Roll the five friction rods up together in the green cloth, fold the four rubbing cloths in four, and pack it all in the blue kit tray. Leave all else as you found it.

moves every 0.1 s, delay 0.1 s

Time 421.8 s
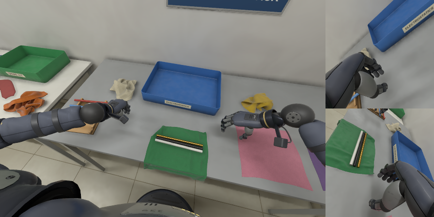C552 R577631316500600500415500553059t515509624i521584625m504584625r487584621l472587609e629592234 L450636346503599511472512405022t515472625i521435625m504435625r487434622l473432609e373572276 E510552

L460499527497499501500
L460499526497500501500
L459499525497500501500
L458500523497500501500
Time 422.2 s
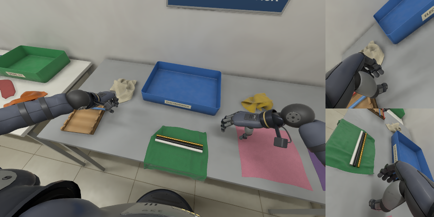C552 R577631316500600500415500553059t515509624i521584625m504584625r487584621l472587609e629592234 L432635357501600506473506404022t515472625i521435625m504435625r487434622l473432609e371567274 E510552

L457500521497499501500
L456501519497499501500
L455502516497500501500
L455506512
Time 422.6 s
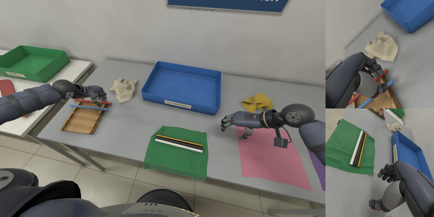C552 R577631316500600500415500553059t515509624i521584625m504584625r487584621l472587609e629592234 L413636366500600501474501404022t515472625i521435625m504435625r487434622l473432609e370565274 E510552

L457515510e500498501
L461522508500501500500
L471519507
L482514504
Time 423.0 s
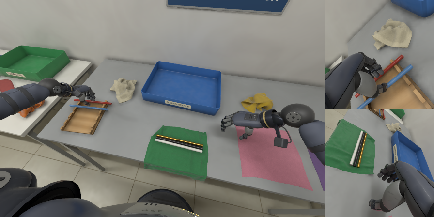C552 R577630316500600500415500553059t515509624i521584625m504584625r487584621l472587609e629592234 L395642370500600500473500404022t515472625i521435625m504435625r487434622l473432609e371566275 E510552

L492506502
hold
L500500499
hold
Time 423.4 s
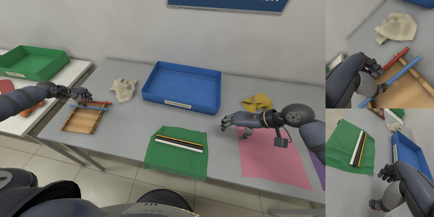C552 R577630316500600500415500553059t515509624i521584625m504584625r487584621l472587609e629592234 L392645371500600500473500404022t515472625i521435625m504435625r487434622l473432609e371567275 E510552

hold
hold
L500505500
L500510499
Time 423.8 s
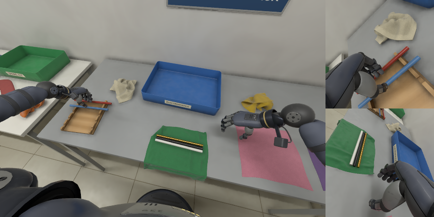C552 R577630316500600500415500553059t515509624i521584625m504584625r487584621l472587609e629592234 L391646371500600500473500404022t515472625i521435625m504435625r487434622l473432609e372567275 E510552

L500515499
L500517499
L500515499
L499510499500499500500
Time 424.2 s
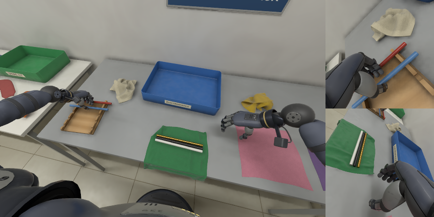C552 R577630316500600500415500553059t515509624i521584625m504584625r487584621l472587609e629592234 L391652370500600500473500404022t515472625i521435625m504435625r487434622l473432609e373570276 E510552

hold
hold
L501500500
hold
Lt500495500i500504500m500504500r500505500l500503500
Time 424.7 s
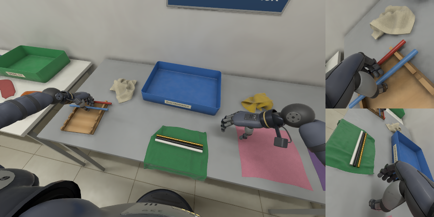C552 R577630316500600500415500553059t515509624i521584625m504584625r487584621l472587609e629592234 L391653370500600500473500404022t515472625i521435625m504435625r487434622l473432609e373571277 E510552

Lt500494500i500505500r500506500l500504500
Li500505500m500505500r500506500l500504500
Lt500495500i500505500m500505500r500506500l500504500
Lt500495500i500505500m500505500r500506500l500504500
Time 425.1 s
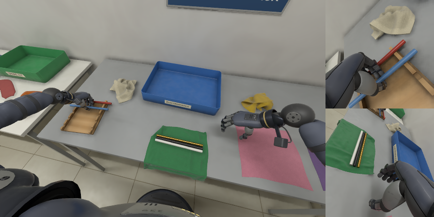C552 R577630316500600500415500553059t515509624i521584625m504584625r487584621l472587609e629592234 L391653370500600500473500404011t515467625i521440626m504440625r487441622l473437609e373571277 E510552

Lt500500499i501500500m500505500r500506500l500504500
Lt500498499i500502499m500501500r500505500l500505500
Lt500490497i500506498m500501499l500506500
Lt501483495i499509497m500502498r501503499
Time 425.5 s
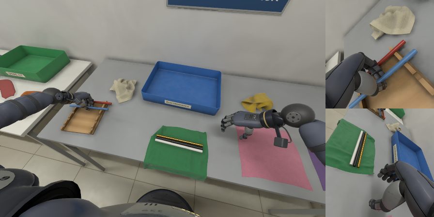C552 R577630316500600500415500553059t515509624i521584625m504584625r487584621l472587609e629592234 L391653370500600500473500404010t515467625i521441626m504443625r487447622l473443609e373571277 E510552

Lt502479493i499510497m500504498
hold
Lr500504498
Li500511496
Lt501481493
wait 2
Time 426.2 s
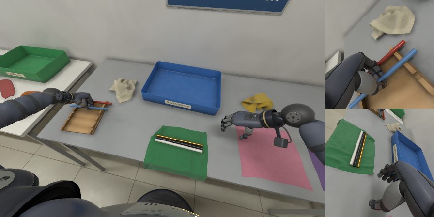C552 R577630316500600500415500553059t515509624i521584625m504584625r487584621l472587609e629592234 L391653370500600500473500404008t516465625i521442626m504443625r487447622l473445609e373571277 E510552

L500489500
L502477500
L510470497
L522469493500499501500
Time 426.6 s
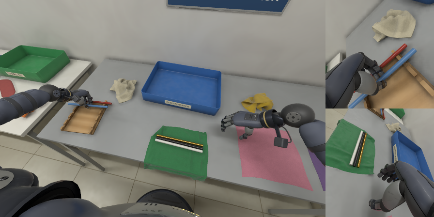C552 R577630316500600500415500553059t515509624i521584625m504584625r487584621l472587609e629592234 L393646370500600500473500404008t516465625i521441626m504443625r487447622l473445609e371567274 E510552

L531476490500498501500
L537484488
L540493486
L541498485500500499500
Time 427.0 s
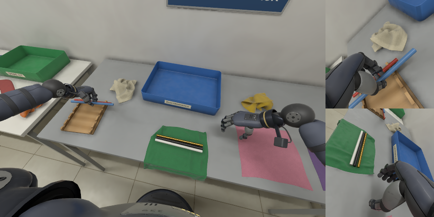C552 R577630316500600500415500553059t515509624i521584625m504584625r487584621l472587609e629592234 L408638365499600501475500403008t516465625i521441626m504443625r487447622l473445609e370564273 E510552

L541501483501500499500
L541500482
L541500481501500499500
L539500480501500499500
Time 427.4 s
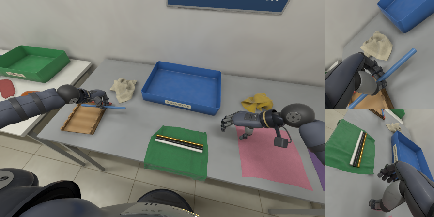C552 R577630316500600500415500553059t515509624i521584625m504584625r487584621l472587609e629592234 L426638357500600502475502403008t516465625i521441626m504443625r487447622l473445609e371566274 E510552

L539500479501500499500
L539501479501500499500
L538501479e507511510
L538500479501501500500
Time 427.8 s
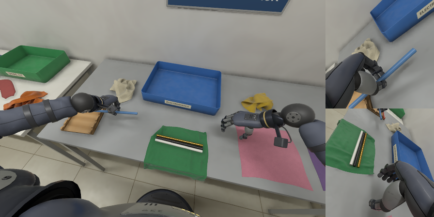C552 R577630316500600500415500553059t515509624i521584625m504584625r487584621l472587609e629592234 L443638348501600504475504403008t516465625i521441626m504443625r487447622l473445609e373571277 E510552

L538500479502501500500
L539501478t500482493
L539501478501500500500
L538501479501500500500
